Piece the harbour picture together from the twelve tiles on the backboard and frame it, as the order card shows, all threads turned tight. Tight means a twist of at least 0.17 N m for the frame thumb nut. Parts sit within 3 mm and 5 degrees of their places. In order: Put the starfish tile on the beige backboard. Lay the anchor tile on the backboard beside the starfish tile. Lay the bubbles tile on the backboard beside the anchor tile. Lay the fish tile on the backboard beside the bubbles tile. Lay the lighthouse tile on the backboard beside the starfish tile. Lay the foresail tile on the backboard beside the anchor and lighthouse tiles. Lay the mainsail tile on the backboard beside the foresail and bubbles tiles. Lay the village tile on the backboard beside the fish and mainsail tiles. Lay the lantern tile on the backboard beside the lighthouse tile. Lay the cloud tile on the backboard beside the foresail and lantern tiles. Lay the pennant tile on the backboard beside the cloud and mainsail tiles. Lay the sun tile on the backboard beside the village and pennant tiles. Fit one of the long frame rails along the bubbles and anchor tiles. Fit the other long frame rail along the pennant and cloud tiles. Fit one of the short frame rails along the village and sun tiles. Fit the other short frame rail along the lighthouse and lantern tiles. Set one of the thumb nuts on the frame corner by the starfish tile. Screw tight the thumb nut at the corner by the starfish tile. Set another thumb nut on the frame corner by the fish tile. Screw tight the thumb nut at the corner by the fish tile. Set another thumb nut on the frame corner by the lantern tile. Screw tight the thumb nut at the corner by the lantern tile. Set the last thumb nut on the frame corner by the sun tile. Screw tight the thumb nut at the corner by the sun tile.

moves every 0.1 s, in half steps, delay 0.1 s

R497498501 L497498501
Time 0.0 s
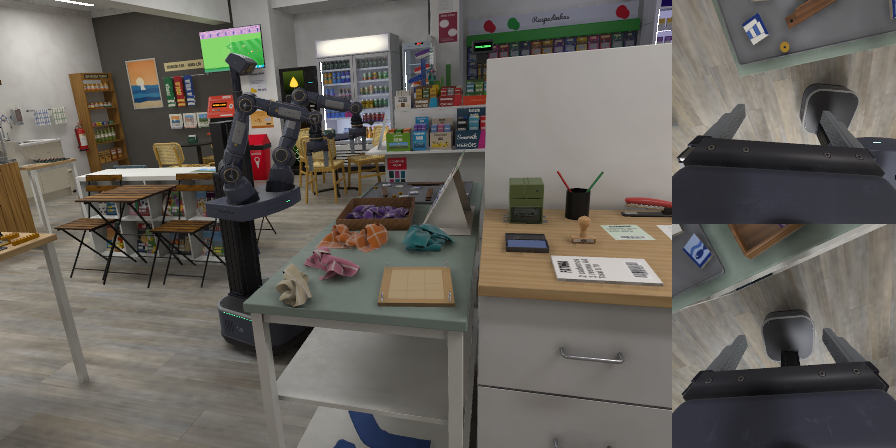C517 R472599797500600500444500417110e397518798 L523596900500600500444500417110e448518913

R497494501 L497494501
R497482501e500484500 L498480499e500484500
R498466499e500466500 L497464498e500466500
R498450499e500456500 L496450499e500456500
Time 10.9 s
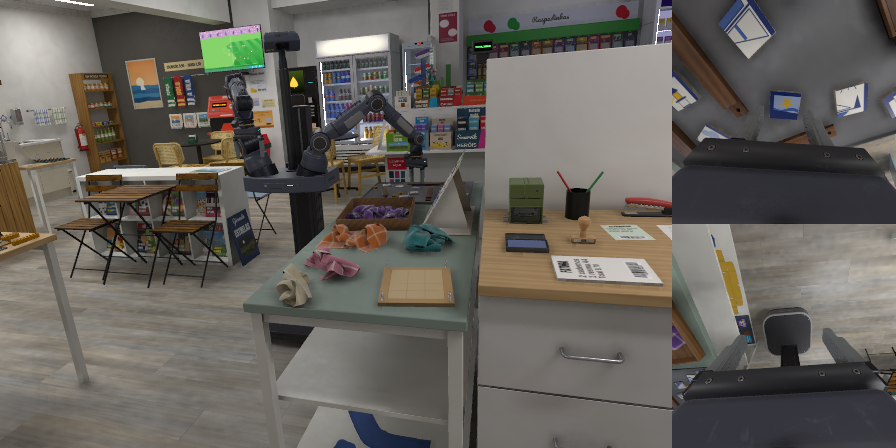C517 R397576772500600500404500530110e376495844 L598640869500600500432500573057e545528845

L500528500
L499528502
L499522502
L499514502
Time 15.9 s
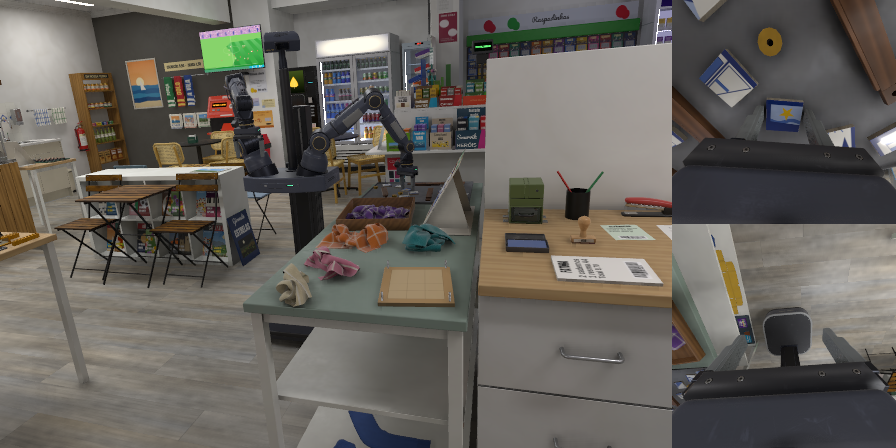C517 R397576772500600500404500530110e376495844 L584648862500600500432500574057e543525842

hold
hold
L499496502
L499490502
L499478502
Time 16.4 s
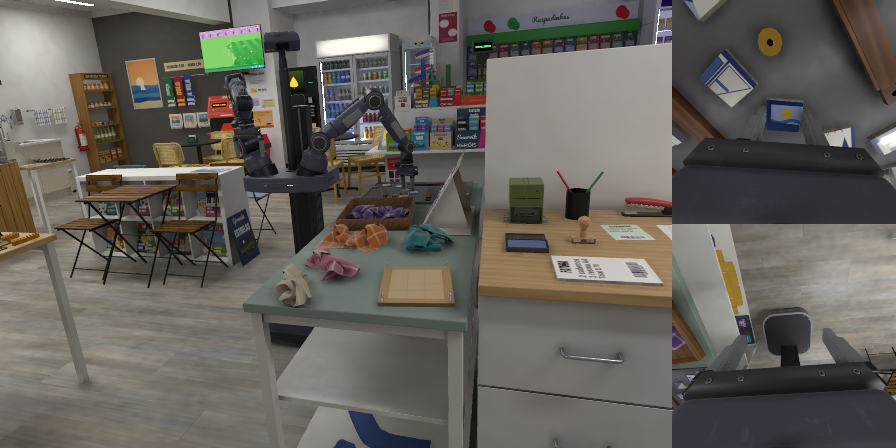C517 R398576772500600500404500530110e376495844 L584648862500600500432500574049e543525842

L497464501
L498454496
L497452491500502500500
L496454471499508502500
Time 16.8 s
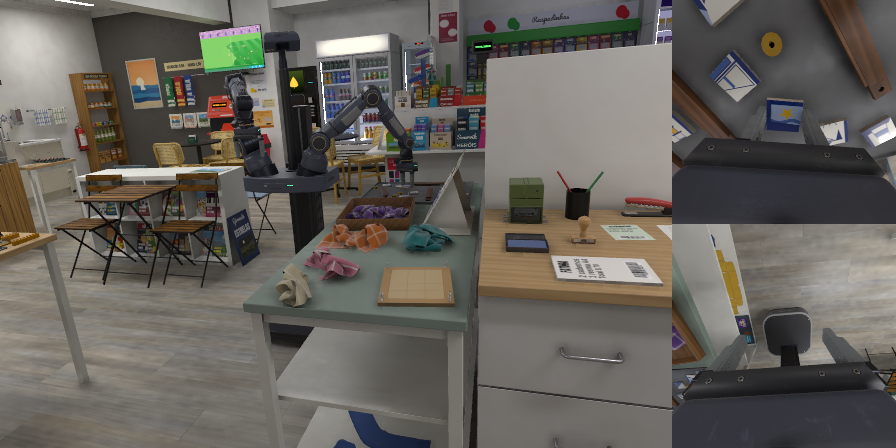C517 R397576772500600500404500530110e376495844 L584641861500600500432500573049e540521842

L493454442500514500500
L488454417500518500500
L487452397500522500500
L487454387500526500500
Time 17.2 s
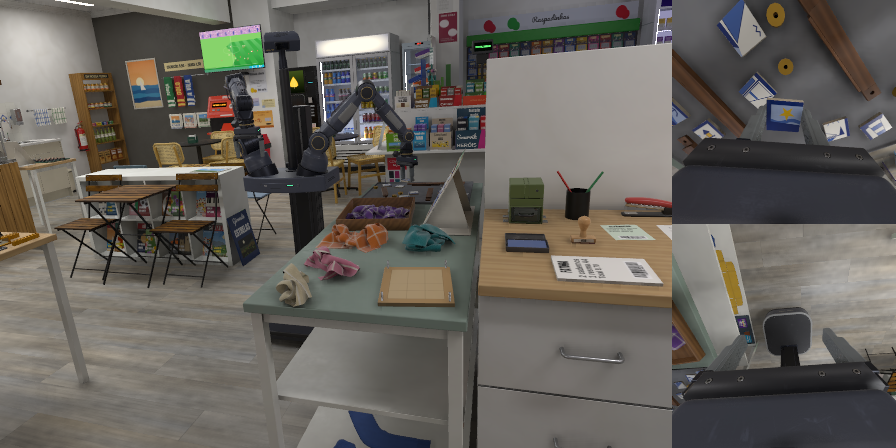C517 R398576772500600500404500530110e376495844 L583632850500600500439500579049e533514837

L486458385499528502500
L486462382497528501500
L487468387498526499500
L488472396500524500500
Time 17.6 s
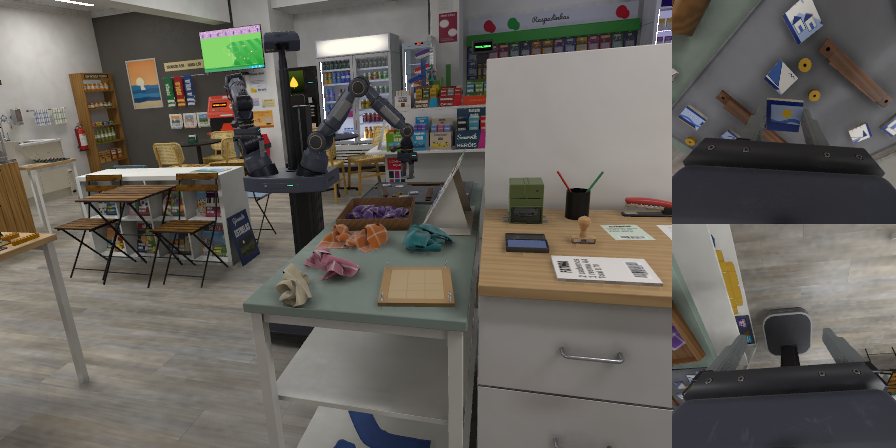C517 R397576772500600500404500530110e376495844 L580623826500600500455500590049e526508831

L488480410500520500500
L492488437500514500500
L495492465498508499500
L497496486497504501500
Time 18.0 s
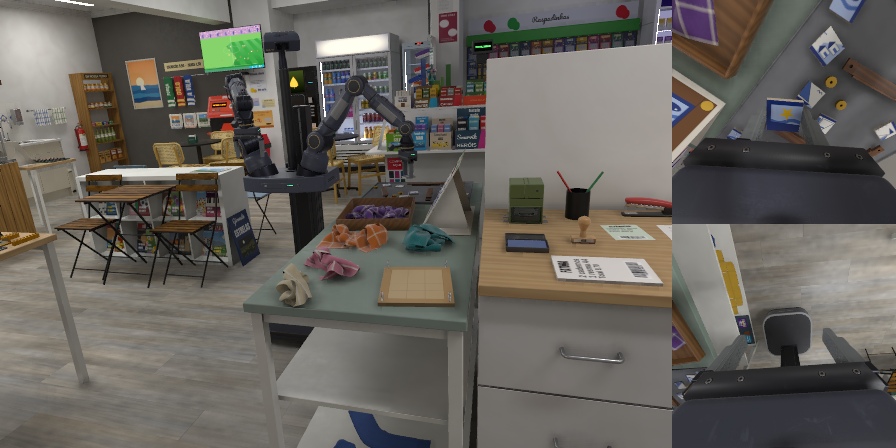C517 R397576772500600500404500530110e376495844 L578619805500600501470499595049e523508826

hold
hold
hold
hold
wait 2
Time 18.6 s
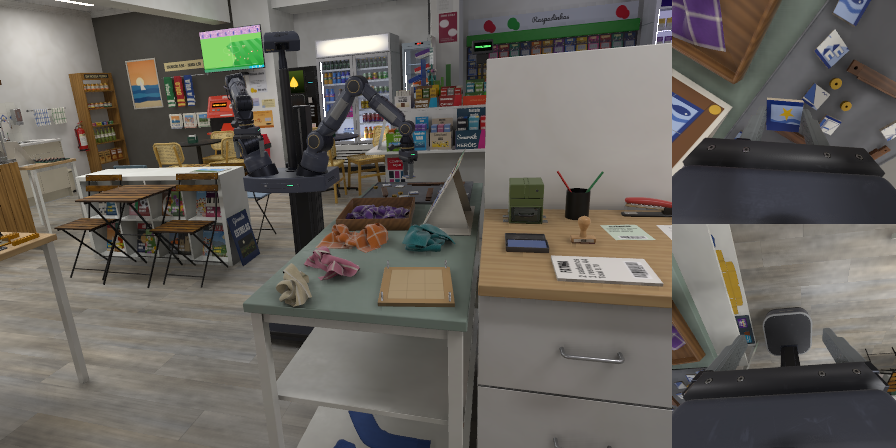C517 R397576772500600500404500530110e376495844 L578619804500600500471500596049e523508826

L499498504
hold
L498498503
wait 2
B501500499
